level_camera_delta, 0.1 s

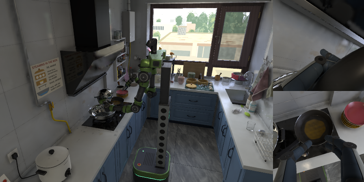R -174 950 2358, -51 82 26, 46 0 89, 34, tips 0 -26 145, 12 25 146, -12 25 147. L -501 918 1997, -90 -12 42, 43 -34 84, 0, tips 0 13 145, 12 35 59, -12 33 57. Base. Camera 1437, 0 38 92, 100 0 0

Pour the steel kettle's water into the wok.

R500500500500500500501t500500500i500500500m500500500 L500498500505500497500t500497499i500467467m500452461 B500500500
